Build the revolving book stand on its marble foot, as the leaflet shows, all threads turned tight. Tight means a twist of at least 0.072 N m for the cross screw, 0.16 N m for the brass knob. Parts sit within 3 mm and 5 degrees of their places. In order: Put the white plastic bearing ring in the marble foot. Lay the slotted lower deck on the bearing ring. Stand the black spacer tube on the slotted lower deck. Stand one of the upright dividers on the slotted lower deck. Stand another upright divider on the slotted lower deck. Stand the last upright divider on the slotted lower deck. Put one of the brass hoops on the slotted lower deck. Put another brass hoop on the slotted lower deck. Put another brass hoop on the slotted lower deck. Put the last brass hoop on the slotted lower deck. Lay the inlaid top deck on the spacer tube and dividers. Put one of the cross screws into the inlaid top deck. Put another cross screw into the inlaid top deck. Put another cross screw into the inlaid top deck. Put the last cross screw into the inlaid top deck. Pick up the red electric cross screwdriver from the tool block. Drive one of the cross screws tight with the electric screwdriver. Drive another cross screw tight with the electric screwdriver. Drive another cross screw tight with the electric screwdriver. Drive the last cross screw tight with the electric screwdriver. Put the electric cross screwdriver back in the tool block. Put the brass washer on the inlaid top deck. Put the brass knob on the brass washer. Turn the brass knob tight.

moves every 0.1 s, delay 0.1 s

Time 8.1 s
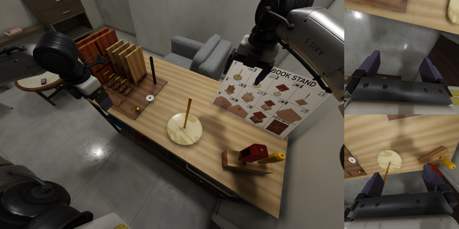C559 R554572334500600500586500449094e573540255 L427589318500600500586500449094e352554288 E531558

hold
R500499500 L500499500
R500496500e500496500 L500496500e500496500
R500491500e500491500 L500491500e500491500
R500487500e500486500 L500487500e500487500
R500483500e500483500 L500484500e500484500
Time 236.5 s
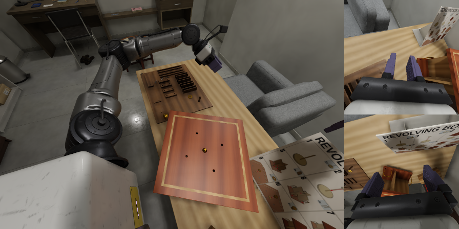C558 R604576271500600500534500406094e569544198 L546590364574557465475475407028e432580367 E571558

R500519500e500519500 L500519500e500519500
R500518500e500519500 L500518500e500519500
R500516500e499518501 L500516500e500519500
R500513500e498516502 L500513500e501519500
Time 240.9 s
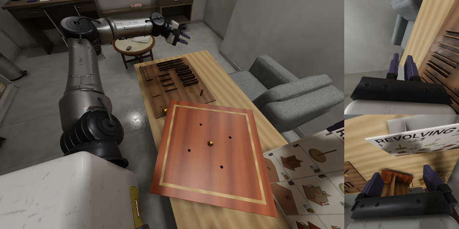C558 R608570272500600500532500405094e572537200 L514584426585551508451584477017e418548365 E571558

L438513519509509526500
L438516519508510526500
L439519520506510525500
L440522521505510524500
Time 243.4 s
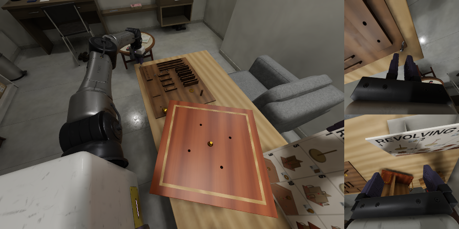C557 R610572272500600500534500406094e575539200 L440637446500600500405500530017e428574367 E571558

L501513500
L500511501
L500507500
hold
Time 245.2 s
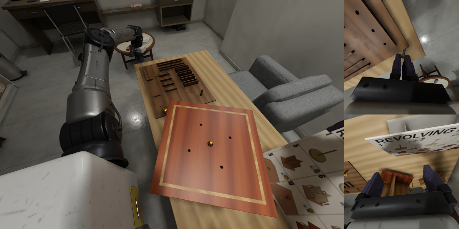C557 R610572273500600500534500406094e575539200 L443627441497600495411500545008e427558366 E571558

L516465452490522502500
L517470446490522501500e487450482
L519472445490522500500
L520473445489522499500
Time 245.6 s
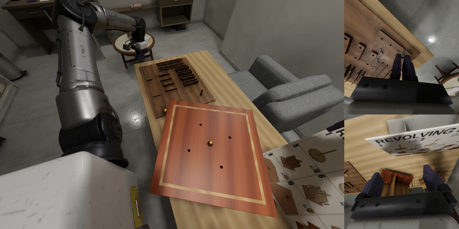C557 R610572272500600500534500406094e574539200 L450614419492598484430506571008e422536359 E571558

L521473445489523499500
L522473446489523498500
L522474446488522498500
L523474446487522497500
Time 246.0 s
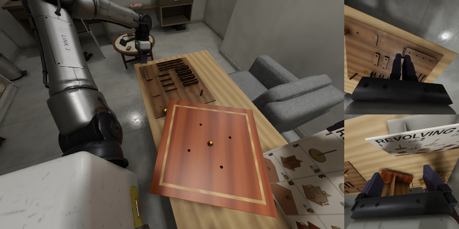C557 R610572272500600500534500406094e574539200 L459602396486595472457520588008e419524352 E571558

L524473446487523496500
L524473446487523495500
L524474447486522495500
L525473447486522494500
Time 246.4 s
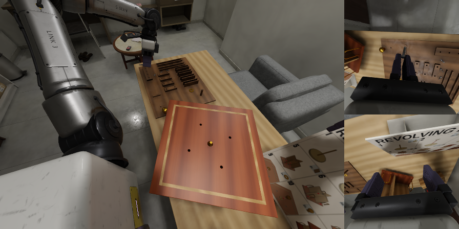C557 R610572272500600500534500406094e574539200 L470591373481590460489539592008e416520348 E571558

L526473447485522493500
L527474448484522492500
L527475448484522491500e506509509
L527475447484521490500e510511512
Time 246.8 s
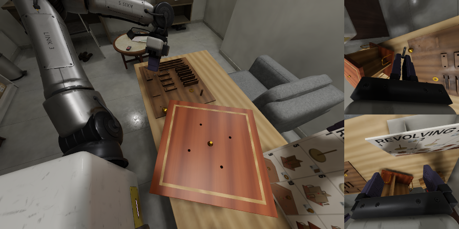C557 R610572272500600500534500406094e574539200 L481580350475582448523557579008e417522350 E571558

L528476446483521489500e515514515
L528478447483520489500e520516517
L527479447482520488500e526513516
L527480445481519487500e531505512
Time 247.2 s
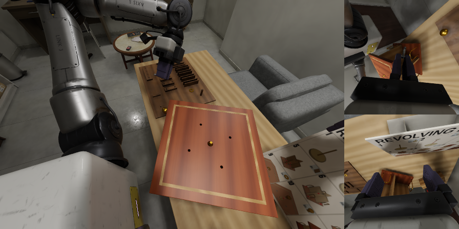C557 R610572272500600500534500406094e574539200 L493570327470572438554566551008e426527356 E571558

L527482445481518486500e536495507
L528483445481517486500
L528484444481516485500
L528486443480516484500
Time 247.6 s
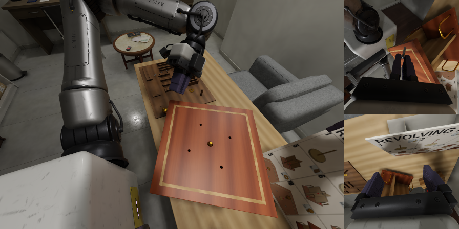C558 R609573269500600500530500405094e571540198 L506565303463561430577562513008e446523360 E571558

L528487444480515483500
L528489444480514483500
L527490444479513483500
L526494445479512482500
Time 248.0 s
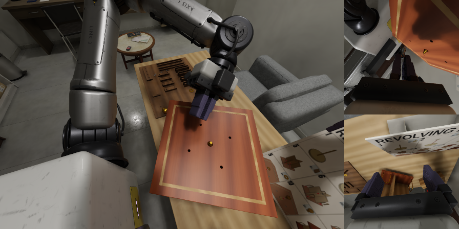C558 R609573269500600500530500405094e571540198 L517560278459548422588541478008e468519356 E571558

L525499448479511482500
L521506458481509483500
L516514470483507485500
L510517481487504489500
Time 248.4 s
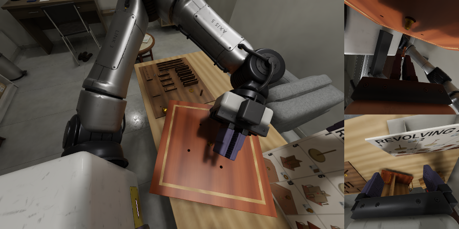C558 R609573269500600500530500405094e571540198 L525563260456535417590511457008e488524352 E571558

L505516490491503492500
L502510496495502495500
L501504499
hold
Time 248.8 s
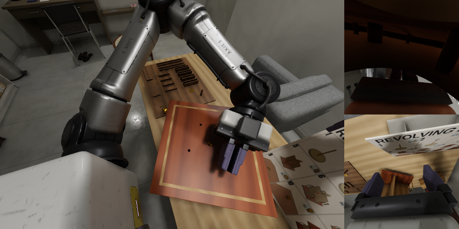C558 R609573269500600500530500405094e571540198 L526568257456530415589501454008e493529353 E571558

L501500500500500499500
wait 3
L500500501
L500502501
L501505501
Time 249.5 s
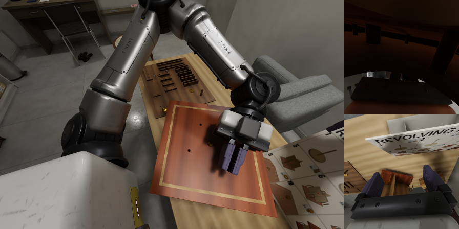C558 R609573269500600500530500405094e571540197 L527568257456531415589500454008e493529353 E571558

L501506501
L501506501
L501504501
hold
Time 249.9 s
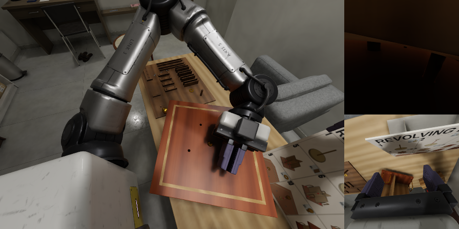C558 R609573269500600500530500405094e571540197 L527570257456530415589500454008e494531353 E571558

hold
L500500500500500500510
hold
hold
hold
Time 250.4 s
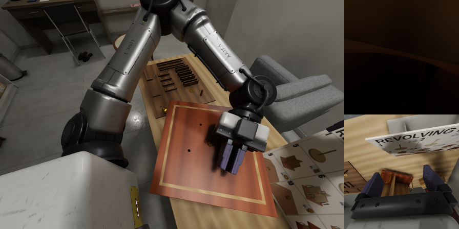C558 R609573269500600500530500405094e571540197 L527570257456530415589500454018e494531353 E571558

hold
hold
L503488507501500500500
L504476517503500499514
L500474533506499498500
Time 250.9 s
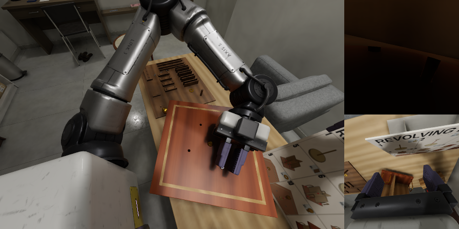C558 R609573269500600500530500405094e571540197 L528567259456531416589501454018e491528353 E571558

L494479548510499497500
L487488557512499497500
L482498560512499497500
L480505561512500496500
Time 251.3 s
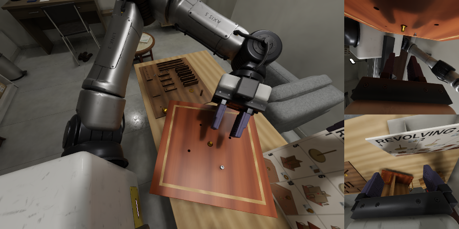C558 R609573269500600500530500405094e571540197 L525560281460545421590503456032e471527360 E571558

L479509560512500496500
L478512560512499496500
L478514560512499497500
L478517559512499497500
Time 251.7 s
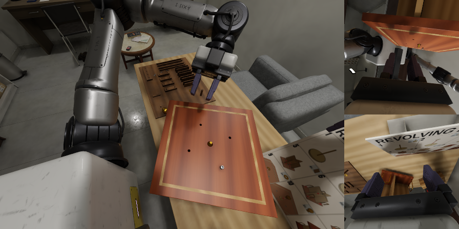C558 R609573269500600500530500405094e571540197 L516563307465561429591504458032e453537366 E571558

L477519558513499496500
L476520558513499496500
L476522557512499496500
L477524555512499496500
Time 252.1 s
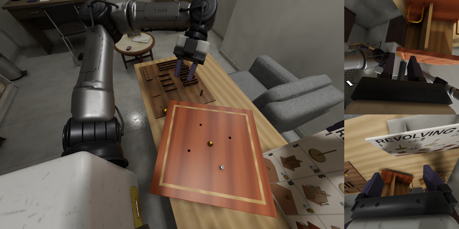C558 R609573269500600500530500405094e571540197 L507571333470574440592506461032e439552370 E571558

L478524552511500497500
L484518537508500498500e485523499
L491511521505500499500e490505498
L495507513504500499500e493498498
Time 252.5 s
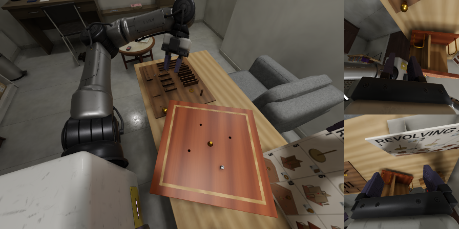C558 R609573269500600500530500405094e571541197 L499580351475583450593506463032e432562370 E571558

L496506511503500499500e493498498
L496506510503500499500e493497498
L495506511e493497498
L495505511502500500500e492492497
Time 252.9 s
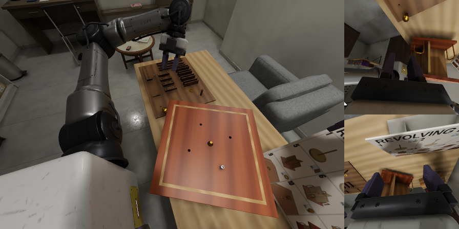C557 R610571272500600500534500406094e574539200 L495581356478585453594506467032e426560367 E571558

L495506511503500499500e491488496
L495506511503500499500e493486496
L494508515503499499500e491480494
L487517531506499498500e487463488
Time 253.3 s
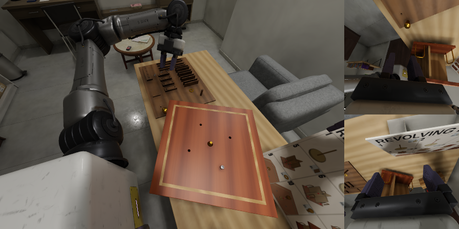C557 R610572272500600500534500406094e575539200 L493584361479587455594506467032e423554365 E571558

L480525546510499496500e486465487
L477529553511498495500e487481490
L479530553511498495500e491495495
L479532553511498496500e495500498
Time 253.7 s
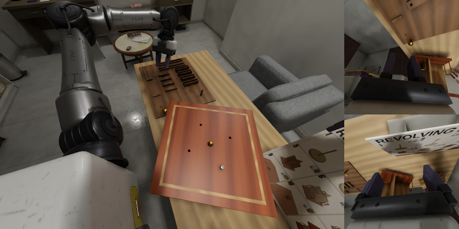C558 R609573269500600500530500405094e571540197 L487596381484593467594505467032e420546363 E571558

L480532553511498496500
L481533553511498495500e499512503
L482535551511499495500e500516504
L483537549511499496500
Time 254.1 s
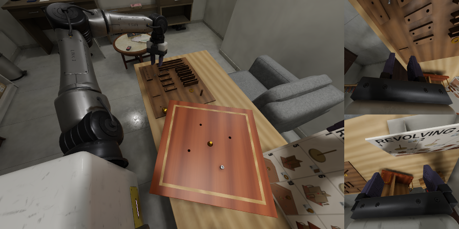C557 R610572272500600500534500406094e574539200 L475609403492598481597503474032e417549361 E571558

L485538545510498496500
L489539535509498496500
L493537523508499496500
L497530513506499497500
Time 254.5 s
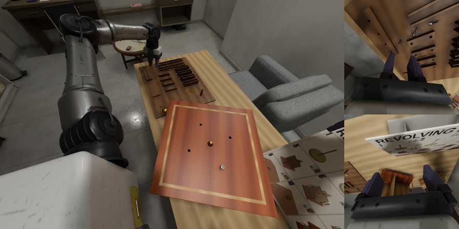C557 R610572272500600500534500406094e574539200 L468625421497600495597501477032e419555364 E571558

L500521506504499498500
L501511502
L501503500501500500500
L501500500
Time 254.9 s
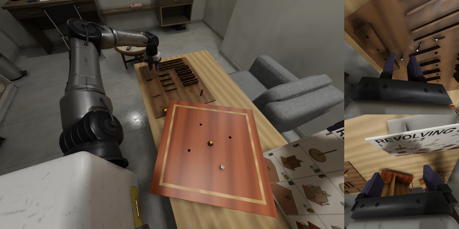C557 R610572272500600500534500406094e574539200 L468633423500600500597500477032e420557364 E571558

hold
hold
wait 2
L502502501500503500480
L503505502500506499500
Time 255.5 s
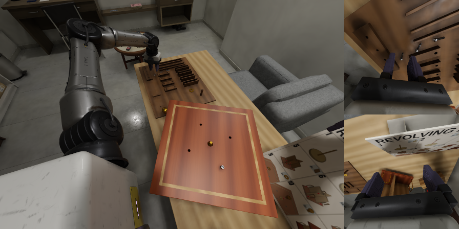C557 R610572272500600500534500406094e574539200 L468633423500600500597500476032e420557364 E571558

L503509502500505499500
L501511501500503500500
L500512500
L500512500
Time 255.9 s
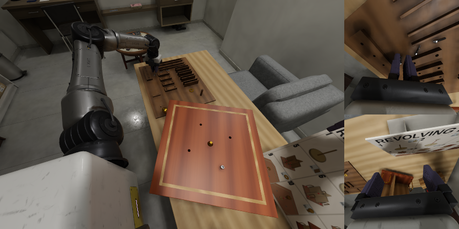C557 R610572272500600500534500406094e574539200 L469637424500600500596500471012e421560365 E571558

L501512500
L500511500
L500507500
hold
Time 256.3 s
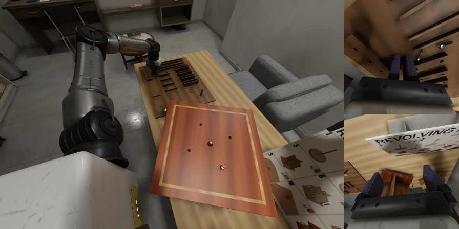C557 R610572272500600500534500406094e574539200 L469642424500600500596500471012e422562365 E571558

hold
L500500500500500500488
hold
hold
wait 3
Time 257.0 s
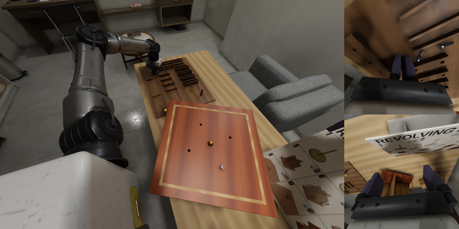C557 R610572272500600500534500406094e574539200 L469642424500600500596500471003e422562365 E571558

hold
hold
L500488501
L500478498
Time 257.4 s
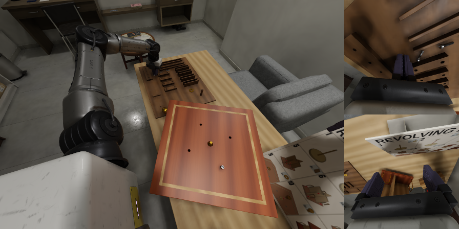C557 R610572272500600500534500406094e574539200 L469640424500600500596500471002e422561365 E571558

L501480486500501500500
L503489471500502500500
L504496461500502500500
L504500458499502500500
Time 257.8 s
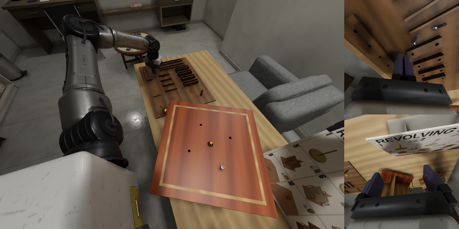C557 R610572272500600500534500406094e574539200 L470634413500600501595500469002e417551362 E571558

L504501462499502500500
L503503468500502500500
L502508480
L501514492
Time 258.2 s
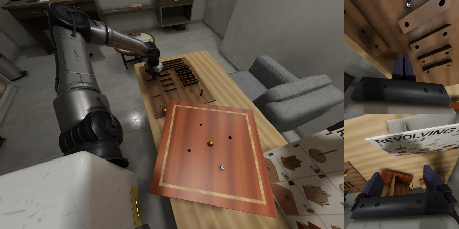C557 R610572272500600500534500406094e574539200 L472636400500600501594500466002e415545360 E571558

L500516498
L500514500
L500508500
L500503500
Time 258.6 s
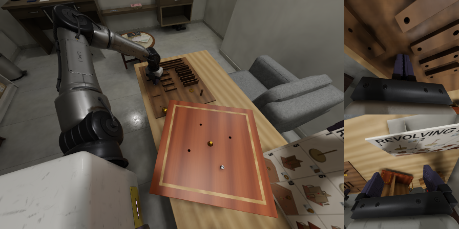C557 R610572272500600500534500406094e574539200 L472641399500600500594500466002e417548361 E571558

hold
hold
L500500500500500500510
L500500500500500500509
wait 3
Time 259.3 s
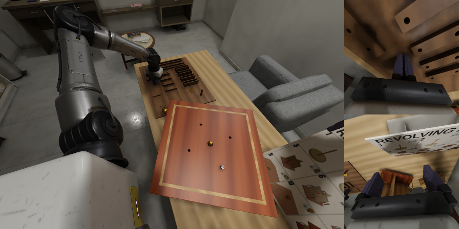C557 R610572272500600500534500406094e574539200 L472641399500600501594500466009e417548361 E571558

hold
hold
hold
L500489500
L500477499500500500505
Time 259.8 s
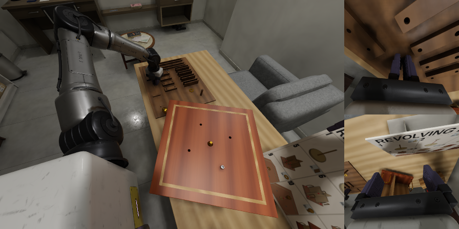C557 R610572272500600500534500406094e574539200 L472640399500600500594500466011e416547361 E571558

L498466495
L497465488499501500500e486479487
L495482479
L495502474
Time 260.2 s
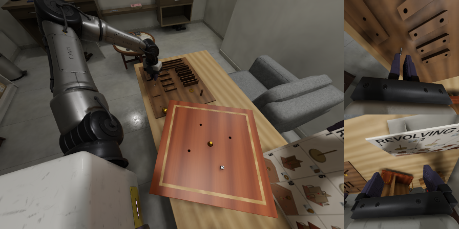C557 R610572272500600500534500406094e574539200 L470628394500600500594500465016e412539356 E571558

L497514481
L499514492
L500509498
hold
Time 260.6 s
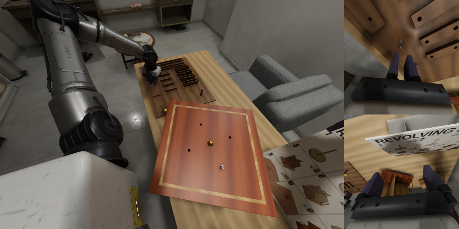C557 R610572272500600500534500406094e575539200 L470633389500600500594500465016e412539356 E571558

hold
hold
L500500500
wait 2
L497507501500499500500
L495514502500498500500
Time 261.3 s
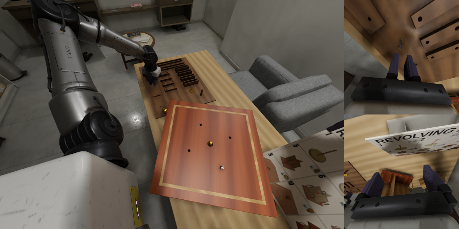C557 R610572272500600500534500406094e575539200 L470633389500600500594500466016e412540356 E571558

L496516501500498500500
L498514500
L499512500
L500510501
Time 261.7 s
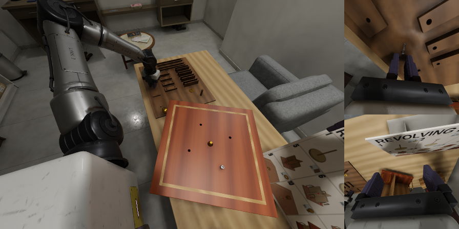C557 R610572272500600500534500406094e575539200 L468640389500600500595500468016e413542358 E571558

L500506501
L500502500
hold
L500500500500500500483
hold
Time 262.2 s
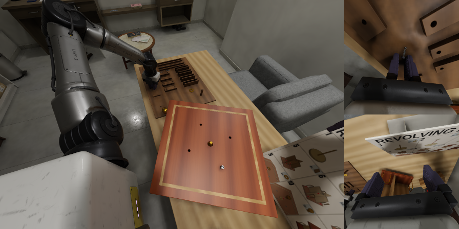C557 R610572272500600500534500406094e575539200 L468642390500600500595500468016e414543358 E571558

hold
hold
hold
hold
hold
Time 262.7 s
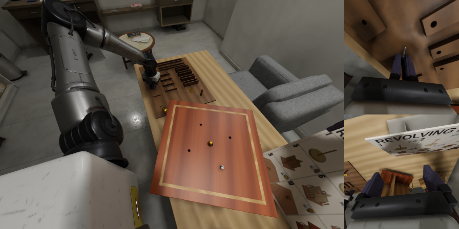C557 R610572272500600500534500406094e575539200 L468642390500600500595500468008e414543358 E571558

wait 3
L500486499499500500500
L501470497496499501500
L503456490489498503500
L506449481481498504500
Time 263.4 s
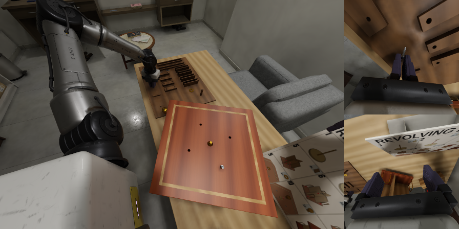C557 R610572272500600500534500406094e574539200 L468633388499600495595500469008e412539356 E571558

L509446471478498504500
L512449463477497505500
L514452457478497505500
L515454455479498505500
